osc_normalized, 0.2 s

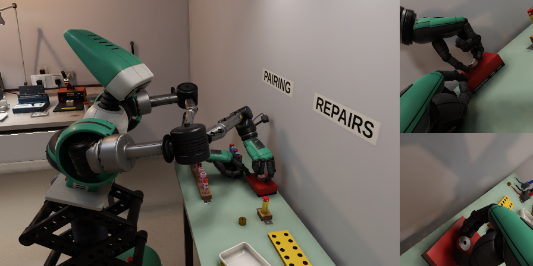R 629 -91 852, 0 -1 -100, 51 -86 1, 30, tips 15 24 125, 24 70 125, 6 69 125, -10 40 66, -21 39 59. L 534 -42 815, 41 -3 -91, -91 3 -41, 0, tips 33 -78 95, 29 -110 121, 5 -40 64, -10 -38 59, -22 -38 54. Base. Camera 368 -998 1402, 5 92 -39, 100 -5 -1

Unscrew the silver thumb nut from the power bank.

[0.000, 0.000, 0.000, 0.001, -0.005, -0.013, 0.37, 0.000, 0.000, 0.000, 0.000, 0.000, 0.000, 0.000, 0.000, 0.000, 0.000, 0.000, 0.000, 0.000, 0.000, 0.000, 0.000, 0.000, 0.000, 0.000, 0.000, 0.000, 1.00, 0.000, 0.000, 0.000, 0.000, 0.000, 0.000, 0.000, 0.000, 0.000, 0.000, 0.000, 0.000, 0.000, 0.000, 0.000, 0.000, 0.000, 0.000]
